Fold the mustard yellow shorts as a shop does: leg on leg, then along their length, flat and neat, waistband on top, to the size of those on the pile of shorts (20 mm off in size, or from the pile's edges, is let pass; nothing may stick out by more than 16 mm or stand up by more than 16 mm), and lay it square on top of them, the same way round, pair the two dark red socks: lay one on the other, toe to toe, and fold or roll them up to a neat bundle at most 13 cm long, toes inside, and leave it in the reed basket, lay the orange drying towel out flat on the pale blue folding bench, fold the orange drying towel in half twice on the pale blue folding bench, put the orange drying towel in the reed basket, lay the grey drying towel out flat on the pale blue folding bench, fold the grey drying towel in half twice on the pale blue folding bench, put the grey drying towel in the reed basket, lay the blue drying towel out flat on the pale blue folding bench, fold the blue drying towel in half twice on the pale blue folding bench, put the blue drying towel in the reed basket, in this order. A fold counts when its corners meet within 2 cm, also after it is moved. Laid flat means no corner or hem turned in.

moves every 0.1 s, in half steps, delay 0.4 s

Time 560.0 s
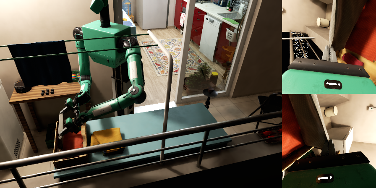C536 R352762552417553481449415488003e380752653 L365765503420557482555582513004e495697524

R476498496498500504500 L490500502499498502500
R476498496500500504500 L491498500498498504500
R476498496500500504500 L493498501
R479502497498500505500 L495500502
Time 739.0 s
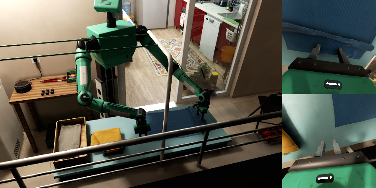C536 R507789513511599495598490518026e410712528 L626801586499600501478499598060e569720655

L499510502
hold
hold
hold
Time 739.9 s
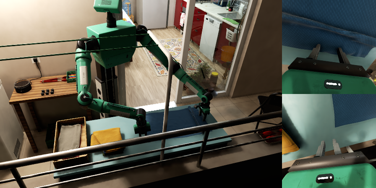C536 R507789513511599495598490518026e410712528 L631805587500600501478499598060e569717649

hold
L497500503500500500504
L498500504
L503500503501500498507
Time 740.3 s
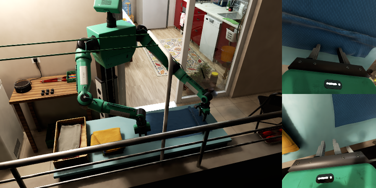C536 R507789513511599495598490518026e410712528 L631805587500600500478499598060e569716649

L506498505502500496500
L508498506502500495506
L511498505502500495500
L511498505502500495507
L511498505502500495500
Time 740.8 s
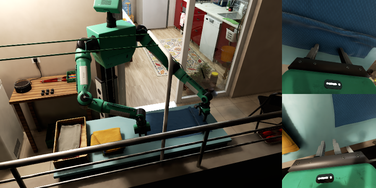C536 R507789513511599495598490518026e410712528 L632806587500600500478500598069e569716648

L513498506502498495506
L513498506502498495500
L512498508502500495506
L511496509502500495500
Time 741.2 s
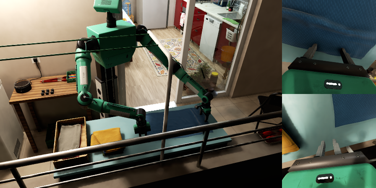C536 R507789513511599495598490518026e410712528 L635805587504600501479500598082e570715647

L508496508502500495506
L506496507
L504496506502500496500
hold
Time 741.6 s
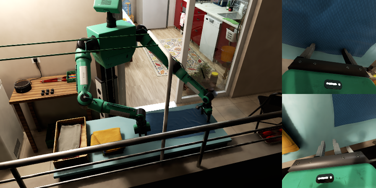C536 R507789513511599495598490518026e410712528 L638805588508600502478500598094e570712644

hold
hold
L494488504
L493480506501498498496
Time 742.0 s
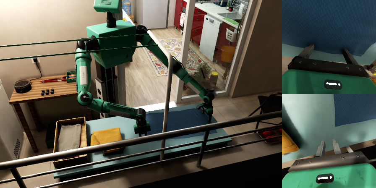C536 R507789513511599495598490518026e410712528 L641805588511599503478500598100e570711642

L490470507499496497497
L487464510500494500491
L483464508500486500500
L481468504500480500490
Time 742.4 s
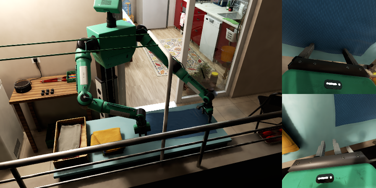C536 R507789513511599495598490518026e410712528 L641804588511599503478499598100e571713646

L476470505499480502500
L473470506499480502493
L473472508499482502500
L471474507499486502500
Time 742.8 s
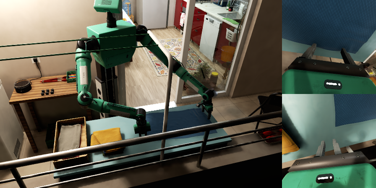C536 R507788513511599495598490518026e410712528 L639798589512599504472500596087e572716654

L478480505500490500500
L486488502500492500500
L493492501
L497496501500500500497
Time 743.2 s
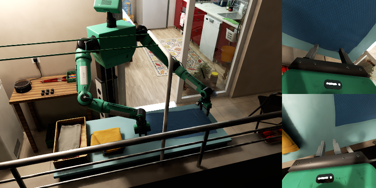C536 R507789513511599495598490518026e410712528 L633792590510599505458500591072e572719661

hold
hold
hold
hold
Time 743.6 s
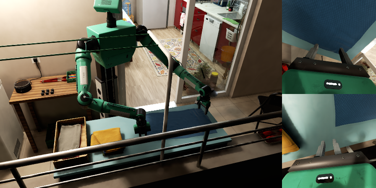C536 R507789513511599495598490518026e410712528 L631789591510599505453500588072e572721664

R499498502 L481492504500492500496
R501498503 L460488506497484501489
R502498505499502502500 L441486511496476500500
R502500505 L426486513496468500493
R504500506 L416488513497466501500
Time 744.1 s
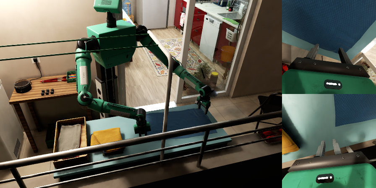C536 R507789513511599495598490518026e410712528 L630789591510599505452500588065e572721664

R506500507499500502500 L411488509497468503493
R508500508499502502500 L410490506495470502500
R508500508499502502500 L410494506496470500495
R506500507 L410496506497472501500
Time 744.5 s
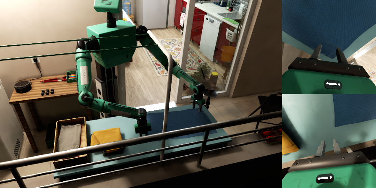C536 R508789514510599495598491517026e411712528 L614786594508600504433502574051e567728675

R506500507499500502500 L410496506497472503500
R507502510499502502500 L408498505499474502500
R509502510 L411500504499474502496
R508502508502502501500 L410502501499476502500
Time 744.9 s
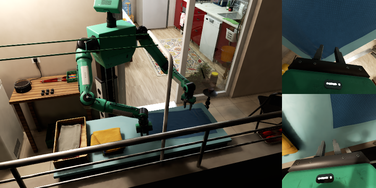C536 R510789515509599494598492516026e414712529 L597785595507600503420504559039e561734680

R506500507 L410502501499478502500
R508500508499502502500 L409502499497478501500
R509500510 L410502500497478501497
R510500511 L412504500499480502500
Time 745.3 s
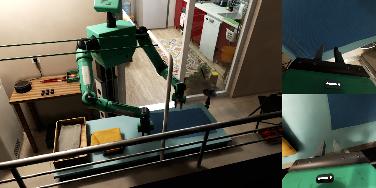C536 R512790517508600494599493515026e416713530 L578785596505600502409503542035e551741684

R509502509502500501500 L410504500499480502500e439526495
R509502509501502503500 L410504500497478501500
R509502510 L411504498497476501496
R510502511 L413504499499472502500
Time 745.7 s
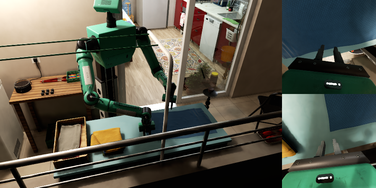C536 R514790518506600494599494514026e419713531 L558786596504600501403503526032e540747686

R510504511501502503500 L412506500499472502500
R512504512 L415508499497478501500
R514504513499502502500 L417512500499484502500
R515506515499502502500 L415514499499486502500
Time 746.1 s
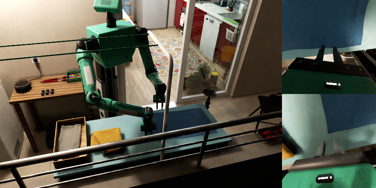C536 R517791520505600495599496513026e423714532 L536787595502600501400502505028e522753686

R517506516498502504500 L419518501499488502500
R515506515498502504500 L440518502499490502500
R512504512499502502500 L467516501499492502500
R506502505 L487508501
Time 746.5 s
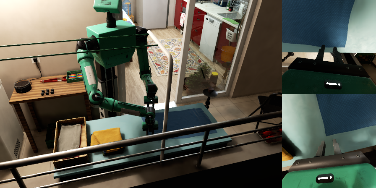C536 R520793523503600495599498512026e428714534 L518790595501600500400501491028e509756686

R501500503
L499500502
hold
hold
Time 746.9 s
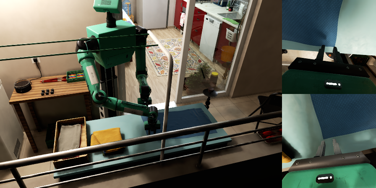C536 R522794525501600495599500510026e431715536 L509794595500600500401500485028e502756687

L499498502
hold
R498500499 L502500501
hold
hold
